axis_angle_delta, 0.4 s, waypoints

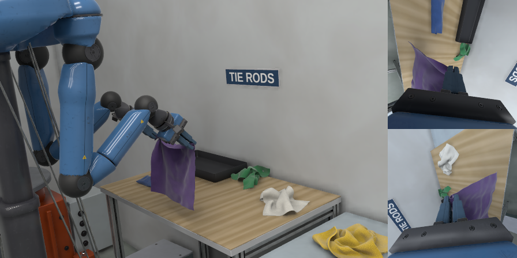R 431 -201 1160, 70 -1 -71, -71 0 -70, 10. L 433 43 1160, 71 0 -71, 71 0 71, 2. Base. Camera -456 -1422 1544, 58 78 -22, 79 -61 -9

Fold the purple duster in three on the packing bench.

right position: -0.1 0.0 0.0; rotation: 0.00 -0.99 0.15 0.1; gripper: 0.5
left position: -0.1 0.0 0.1; rotation: 0.02 -1.00 -0.01 0.1; gripper: 0.0
base: 0.0 0.0 0.0
